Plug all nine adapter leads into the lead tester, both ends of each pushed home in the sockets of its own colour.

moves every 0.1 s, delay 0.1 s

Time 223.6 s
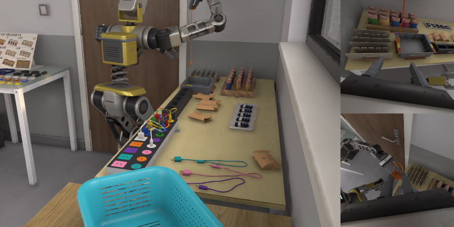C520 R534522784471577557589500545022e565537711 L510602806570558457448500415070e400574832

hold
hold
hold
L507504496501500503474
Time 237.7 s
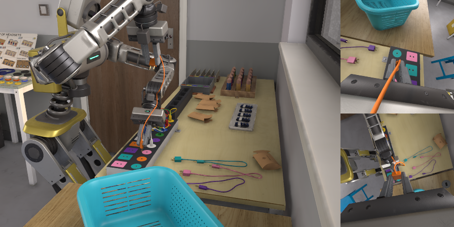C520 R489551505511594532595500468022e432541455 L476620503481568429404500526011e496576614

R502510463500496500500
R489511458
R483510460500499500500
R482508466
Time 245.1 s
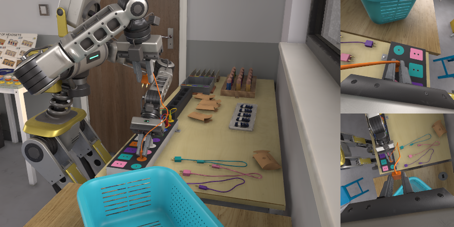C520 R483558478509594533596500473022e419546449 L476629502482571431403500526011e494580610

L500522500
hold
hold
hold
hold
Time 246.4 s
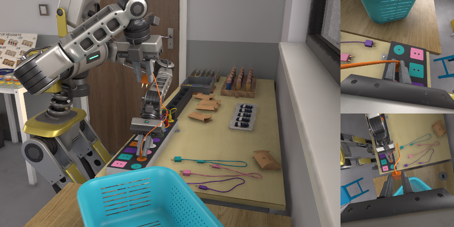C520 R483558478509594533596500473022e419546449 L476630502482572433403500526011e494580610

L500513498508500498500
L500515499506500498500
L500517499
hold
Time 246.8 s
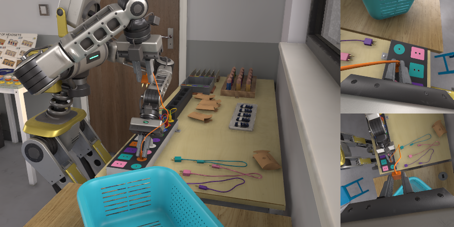C520 R483558478509594533596500473022e419546449 L476630501483576438403500526011e493577606

hold
L500511499
L499505498
L499501498
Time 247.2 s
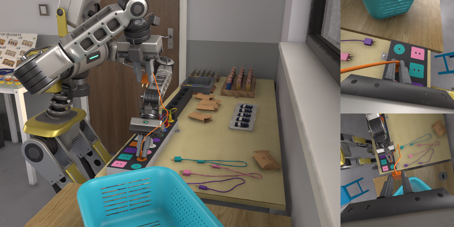C520 R483558478509594533596500473022e419546449 L476630501483577438403500526011e493576606

L499498498
hold
hold
L499498498501500500511
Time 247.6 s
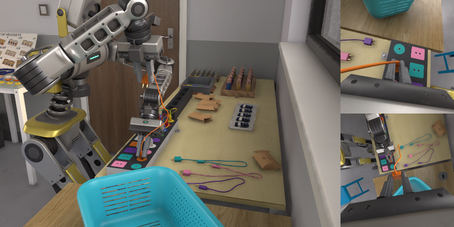C520 R483558478509594533596500473022e419546449 L476630501484578440403500526011e493576605

L499499498
hold
hold
hold
hold
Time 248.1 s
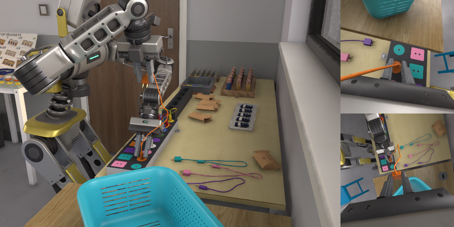C520 R483558478509594533596500473022e419546449 L476630501484578440403500526022e493575604

hold
R499502506 L502491506
R498504513 L504481513
R496507521 L507471524
R495509527 L509467533499500500500
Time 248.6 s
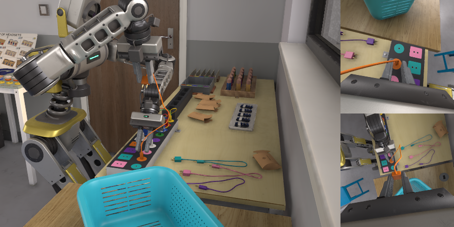C520 R483559481509594533596500473022e419547449 L477624505484578440403500526022e495573607

R494511535499500500500 L511467542
R494513542e503499501 L512470547498501501500
R492515550 L513473550498501501500
R491517555 L514474551
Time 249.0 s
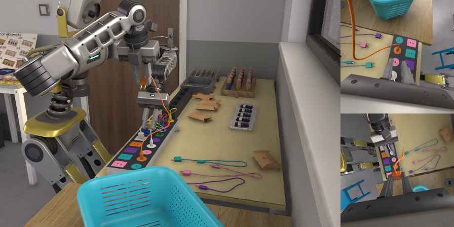C520 R480564497509594531596500473022e420547449 L482611523483577438403500526022e499566625

R490519559500499501500 L514473551498500501500
R490519560 L513474549e489490554
R490520560500500500500 L511478544e487491546
R489524557503500499500 L509482536499501500500e487494537
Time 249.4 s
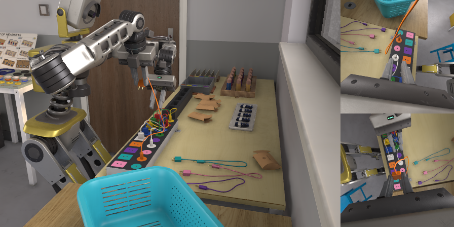C520 R476572523508595531596500474022e428547452 L487599544483575436403500526022e496562649

R489535546511500497500 L507488525
R489545531520500495500 L505492515
R490549508529499492500e443543474 L502495506500500501500e497498504
R491551489534499491500e417539474
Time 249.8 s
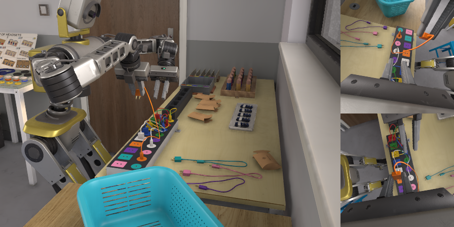C520 R471588540513586549597501474022e432553453 L490594554483575436404500526022e492560660

R493548480530500492500
R495544480524501493500
R497541483517501494500
R498539485510501496500 L500500500
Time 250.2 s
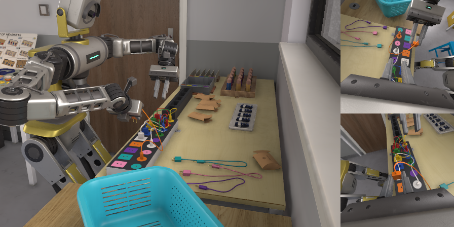C520 R468608533521557579597501474022e402566446 L490594554482574436404500526022e492560661

R498532489505500498500
R499523494502500499500
R499513497
R500506499
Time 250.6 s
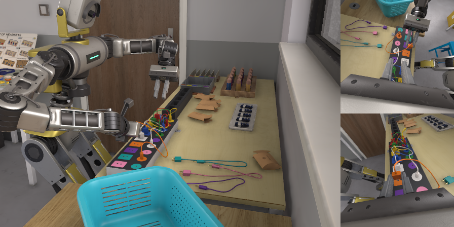C520 R467620529523550583596500474022e398569446 L490594554482574436404500526022e492560661

hold
R500500500
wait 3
R501503503
R502506505
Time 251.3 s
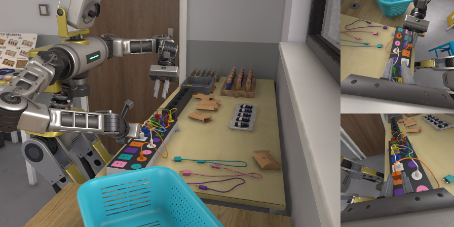C520 R467621529523551583596500474022e398569446 L490594554482574436404500526022e492560661

R502509506
R502510506
R501509505
R501507504
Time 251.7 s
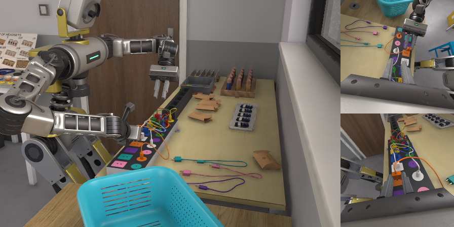C520 R468624531523551583596500474022e400572447 L490594554482574436404500526022e492560661

R501506503
R501505502
R500505500
R500505499
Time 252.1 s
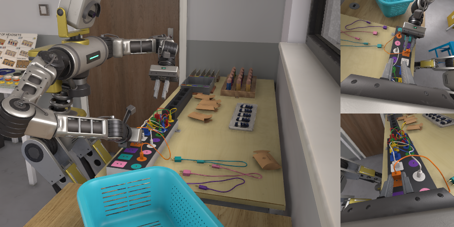C520 R469627533523551583596500474022e402573447 L490594554482574436404500526022e492560661

hold
R500503499
hold
hold
R500506498
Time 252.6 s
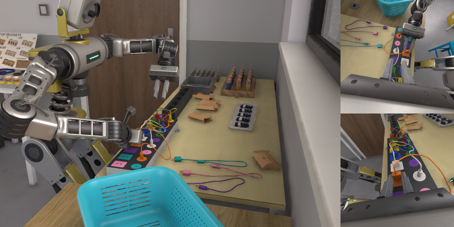C520 R469628533522550584597500474022e402574447 L490594554482574436404500526022e492560661

R499509497
R499513497
R499516497
R500520497
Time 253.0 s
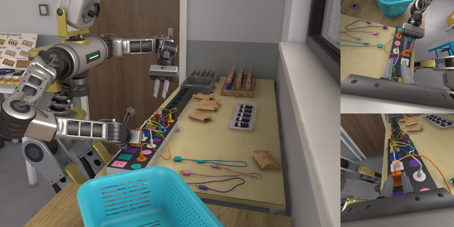C520 R469628533522548585597499475022e402575447 L490594554482574436404500526022e492560661

R500517497
hold
R499516497
hold
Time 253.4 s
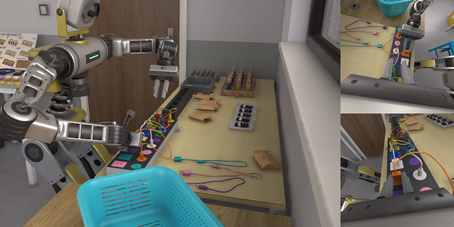C520 R469630533522548585597499475022e402576448 L490594554482574436404500526022e492560661

hold
R500516497
R500517497
R500517497
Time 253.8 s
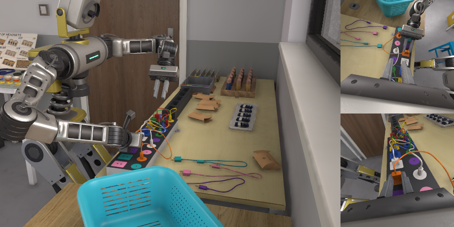C520 R469630533522548585597499475022e402576448 L490594554482574436404500526022e492560661

R499518497
R499519497
R499520497
hold
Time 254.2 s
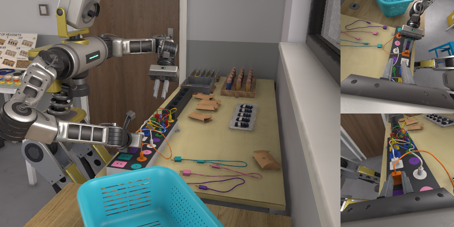C520 R469630533522547585597499475022e402576448 L490594554482574436404500526022e492560661

hold
R500512498
R500505499
R500501499
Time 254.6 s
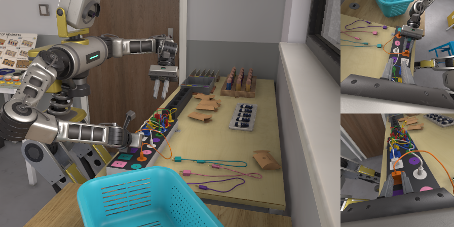C520 R469630533522548585597500475022e402576448 L490594554482574436404500526022e492560661

R500498499
hold
R500497499
hold
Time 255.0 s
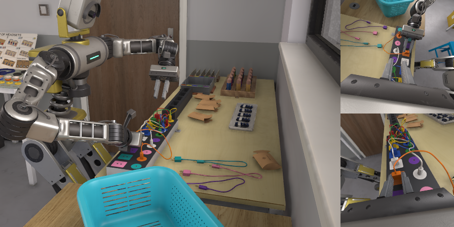C520 R469630533522551583597500474022e403575447 L490594554482574436404500526022e492560661

hold
R500498499500501500511
R500499499
hold
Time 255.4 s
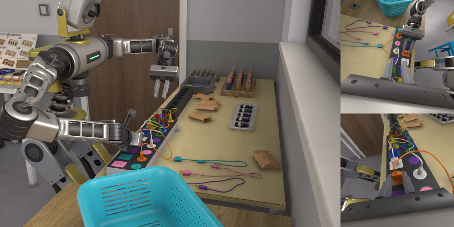C520 R469630533522551583597500474033e403575447 L490594554482574436404500526022e492560661

hold
hold
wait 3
R498490493 L510504500499500500500
R497478485 L521508500498500500500
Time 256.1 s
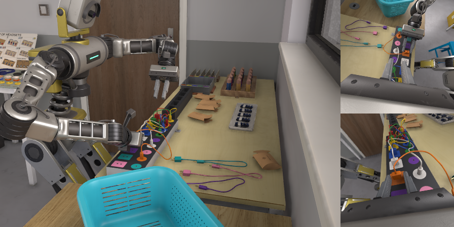C520 R469630532523551583596500473033e402575447 L490594554482574436404500526022e492560661

R501468475496503501500 L533512500497500501500
R507463467492507503504 L542515500497500501538
R516464460487513506500 L546517500496500501500
R524470456483518508500 L546517500496500500500
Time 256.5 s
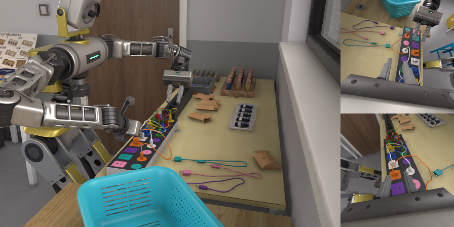C520 R470616520527558577594501466037e395566446 L506600554481571433404500527045e492565659

R529481455480522511500 L540515500497500500500
R531493454479526514500 L532512500498499500500
R531505458480528517500 L521508500498499500500
R529514462482529518500e542504502 L514505500499500500500
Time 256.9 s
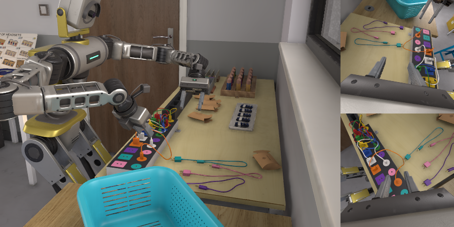C520 R482609501535582545577502436037e396562445 L521606554481568429403500526060e493570654

R527520467484530519500 L507502500
R524523472486531520500
R522524477489531521500
R520523481491530522500
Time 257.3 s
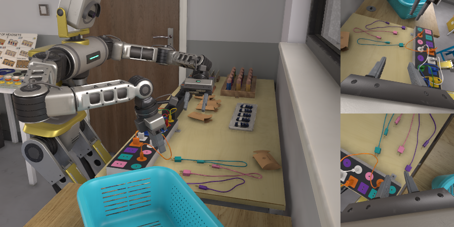C520 R493617487521597512542502409037e415565447 L524606554480568429404500527060e494571652

R518519484494530522500
R515515488496529521500
R512510491498524517500
R509507494499519513500
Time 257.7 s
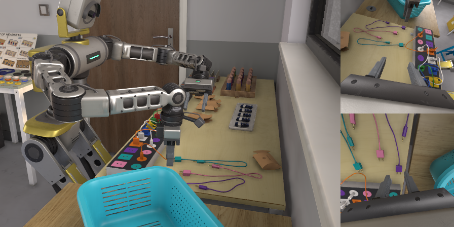C520 R501624481492600501499501400037e435567455 L524606554481568429404500526060e494571653

R506504495500513509500
R504503497501508506500
R502501499500504503500
hold
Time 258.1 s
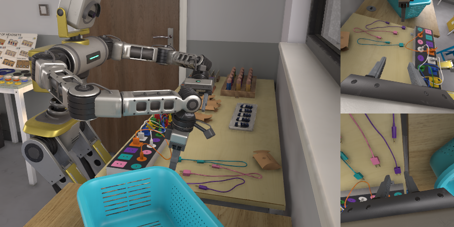C520 R503626479480598504481500402037e443568461 L524606554481568429404500526060e494571653

hold
hold
hold
R497506500501500505500
R495512501502500510500
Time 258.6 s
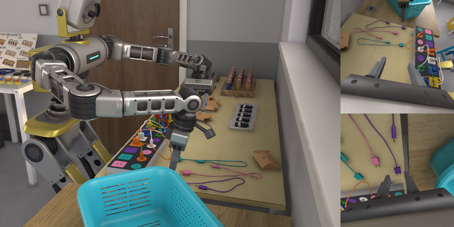C520 R503626479480598504481500402037e444568462 L524606554481568429404500526060e494571653

R493516502503500513500
R492516502503500515500
R491518502503500514500
R492518502502500512500
